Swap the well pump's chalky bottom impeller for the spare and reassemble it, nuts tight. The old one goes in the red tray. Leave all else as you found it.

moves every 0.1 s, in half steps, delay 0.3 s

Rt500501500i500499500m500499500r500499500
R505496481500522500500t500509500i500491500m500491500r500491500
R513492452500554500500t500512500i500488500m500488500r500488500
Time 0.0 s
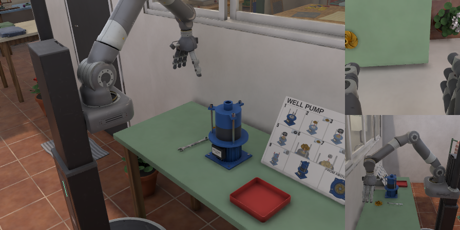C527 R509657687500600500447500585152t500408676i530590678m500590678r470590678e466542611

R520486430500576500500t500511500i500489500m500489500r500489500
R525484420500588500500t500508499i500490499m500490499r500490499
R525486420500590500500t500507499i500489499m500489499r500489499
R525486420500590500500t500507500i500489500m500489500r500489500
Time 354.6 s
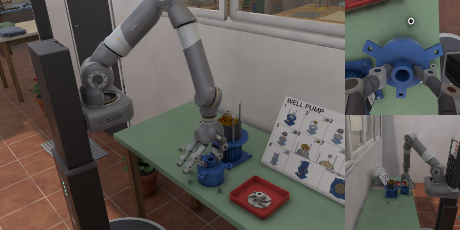C527 R523702537500600500409500458032t500471676i530625657m500527678r470620661e491548576

Ri500492506r500496503
Ri500492506r500496502
Ri500492505r500497502
Ri500492505r500498501
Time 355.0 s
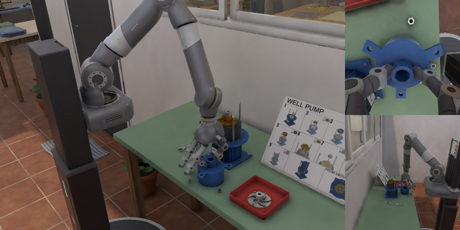C527 R523702537500600500409500458030t500472675i530616664m500525677r470612667e491548576

Ri500492505r500495503
Ri500492505r500496503
R500488500i500492505r500495503
R500474500500498500500
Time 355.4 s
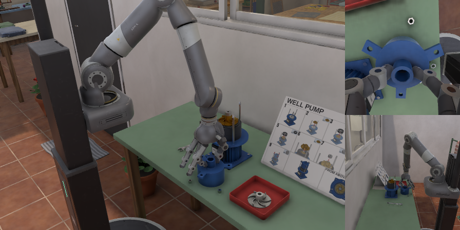C527 R523702537500600500409500458030t500472675i530607670m500525677r470608670e491548576

R500452500500492500500i500497501r500501499
R498428500500488500500r500500499
R500416502500484500500r500499500
R503412504500482500500i500498501r500497502
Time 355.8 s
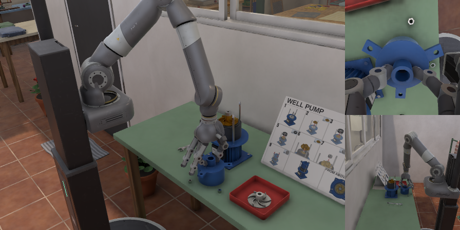C527 R523697537500600500410500455030t500472675i530598676m500525677r470603673e487545578

R505410503500480500500i500497501r500494503
R505408505500480500500e437456497
R505408507500480502500r500498501e437460495
R505410509500482502500r500498500e439464495
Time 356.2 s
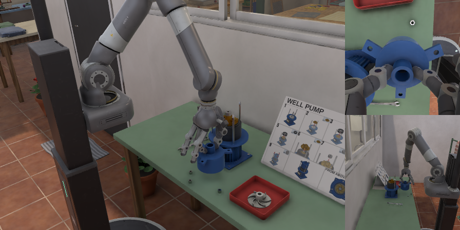C527 R524681538501600500416501446030t500472675i530597676m500525677r470602673e474534580

R508412513500482500500e440470490
R510410517500480500500e442472488
R513412520498480502500r500498501e446476488
R516414526498480502500
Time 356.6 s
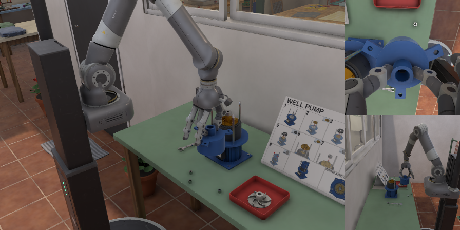C527 R525660540501600500426501433030t500472675i530594676m500525677r470596675e460526578

R523420535500480500500
R529426544502480500500
R534444556500480502500
R540462567500480502500
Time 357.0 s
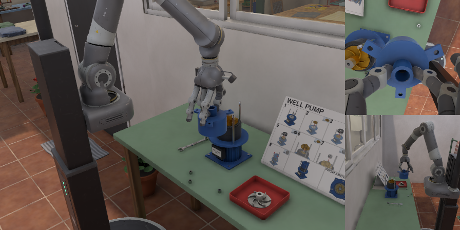C527 R528642546501600500437500422030t500472675i530594676m500525677r470595676e449521575

R543480573500482500500
R545492574500480500500
R543504573502480500500
R543514573502482500500
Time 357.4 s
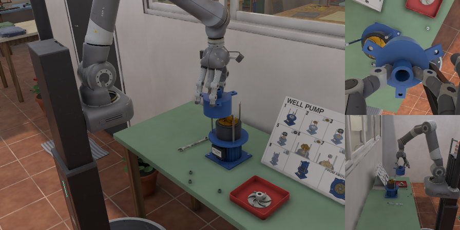C527 R537633560500600500449500414030t500472675i530594676m500525677r470595676e449522579

R532536554502486498500
R516562528500490498500
R503574506
R500568498
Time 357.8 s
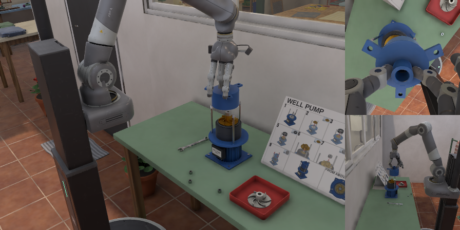C527 R545636574499600500461500408030t500472675i530594676m500525677r470594676e457526586

R497544496502500498500
R498516498
hold
hold
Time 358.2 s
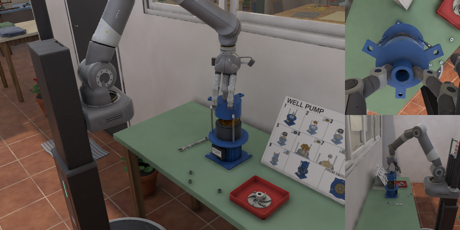C527 R546653576500600500464500407030t500472675i530594676m500525677r470594676e464531590

hold
hold
R500500498500498500500
R500504500
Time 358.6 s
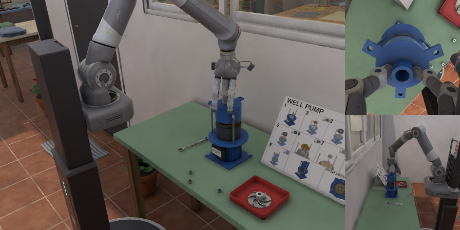C527 R546653576500600500464500407030t500472675i530594676m500525677r470594676e464530589

R500506500
R500508500
R498512498
R498516498
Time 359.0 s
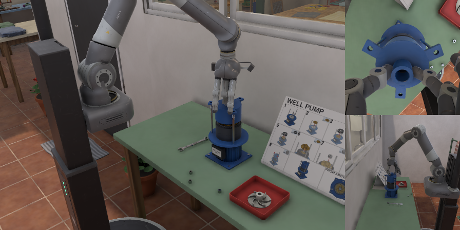C527 R546654576500600500465500406030t500472675i530594676m500525677r470594676e465531590

R500516500
R500510502
R500504500
hold
